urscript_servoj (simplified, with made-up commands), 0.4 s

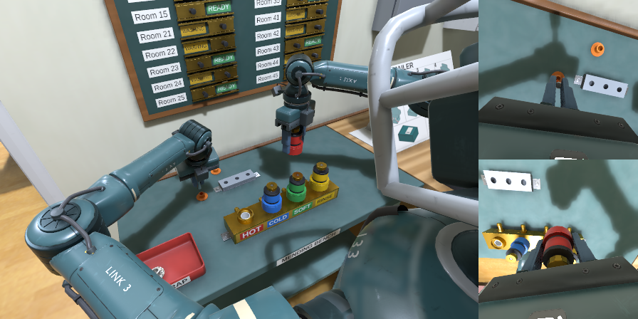R joints 105 26 -90 81 -77 99 -144, 508 -109 158, -1 1 -100, 34 -94 -1, 53. L joints 97 36 -95 90 -103 78 -120, 581 167 72, 37 2 -93, 7 -100 0, 10. Torso joints 265. Base. Camera 7 243 552, 76 -28 -59, -39 -92 -7
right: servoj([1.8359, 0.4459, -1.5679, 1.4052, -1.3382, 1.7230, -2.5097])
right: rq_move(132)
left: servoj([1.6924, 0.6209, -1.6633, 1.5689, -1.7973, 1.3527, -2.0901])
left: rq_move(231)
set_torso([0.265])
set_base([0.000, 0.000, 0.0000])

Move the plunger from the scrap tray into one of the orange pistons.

right: servoj([1.8366, 0.4460, -1.5670, 1.4049, -1.3374, 1.7239, -2.5098])
right: rq_move(153)
left: servoj([1.6809, 0.6085, -1.6673, 1.5509, -1.8078, 1.3378, -2.0926])
left: rq_move(255)
